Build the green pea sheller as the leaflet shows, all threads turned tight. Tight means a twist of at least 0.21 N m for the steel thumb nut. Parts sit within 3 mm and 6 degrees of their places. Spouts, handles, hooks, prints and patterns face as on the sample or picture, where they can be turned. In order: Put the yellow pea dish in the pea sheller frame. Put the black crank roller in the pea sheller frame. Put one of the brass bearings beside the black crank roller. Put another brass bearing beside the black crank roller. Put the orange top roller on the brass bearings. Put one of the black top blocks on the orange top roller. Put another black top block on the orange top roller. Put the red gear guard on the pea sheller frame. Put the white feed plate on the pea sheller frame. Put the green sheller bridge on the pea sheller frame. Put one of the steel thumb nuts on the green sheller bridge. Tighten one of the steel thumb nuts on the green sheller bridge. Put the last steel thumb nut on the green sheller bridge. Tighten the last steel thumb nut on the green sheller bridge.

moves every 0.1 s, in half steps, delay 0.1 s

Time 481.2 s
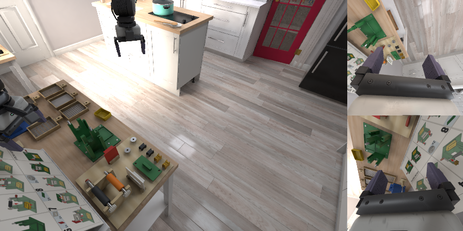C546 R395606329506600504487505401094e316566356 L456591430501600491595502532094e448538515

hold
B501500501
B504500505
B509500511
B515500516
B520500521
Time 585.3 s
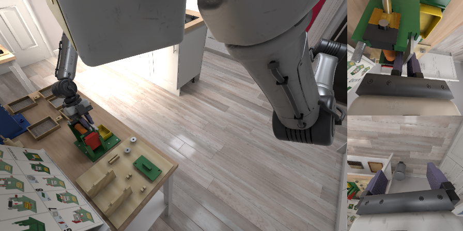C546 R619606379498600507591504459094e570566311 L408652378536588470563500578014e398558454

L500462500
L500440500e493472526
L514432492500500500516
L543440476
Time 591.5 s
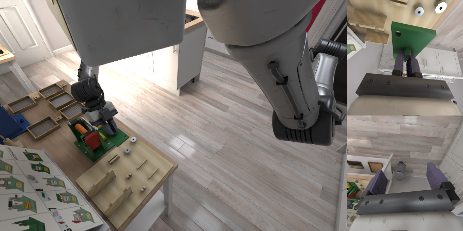C546 R619606379498600507591505459094e570566311 L438635358537588470563500578012e412570449

L402500549
L402500549
L404500550
L410500546
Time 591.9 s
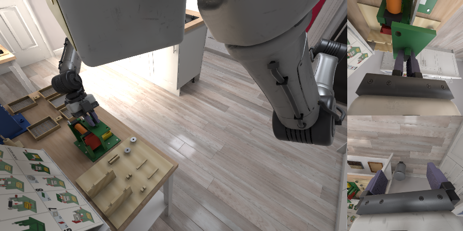C546 R619606379498600507591505459094e570566311 L418635368537588470563500578012e401559456

L420500540
L443500528
L465500517
L486500508
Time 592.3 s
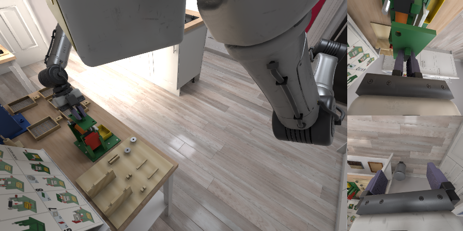C546 R619606379498600507591505459094e570566311 L405635375537588470563500578012e395553459

hold
hold
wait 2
L495502493
L489506487
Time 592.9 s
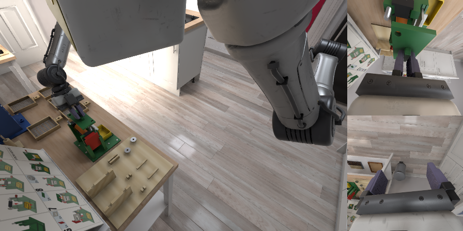C546 R619606379498600507591504459094e570566311 L404635375536588470563500578012e395553458

L485510482
L485516482
L490524490
L496528495
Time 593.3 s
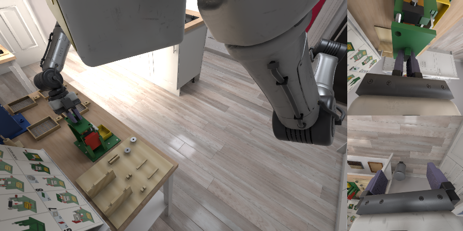C546 R619606379498600507591504459094e570566311 L402639372537588470563500578012e394556455

L500524500
L500518500
L499516502
L500512500
